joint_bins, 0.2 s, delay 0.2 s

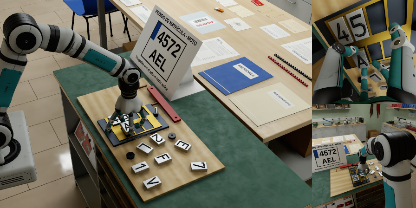R joints -5 20 110 2 51 68, 546 51 909, -2 2 -100, 44 -90 -3, 53, tips 0 -36 146, 90 -29 145, 18 25 145, -21 31 147, -90 -29 145. Torso joints 606. Base. Camera 199 -1145 1990, 28 73 -62, 94 -35 1

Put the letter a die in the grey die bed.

127 129 128 123 127 132 62 128 128 128 128 128 128 128 128 128 128 128 128 128 128 128 128 128 128 128
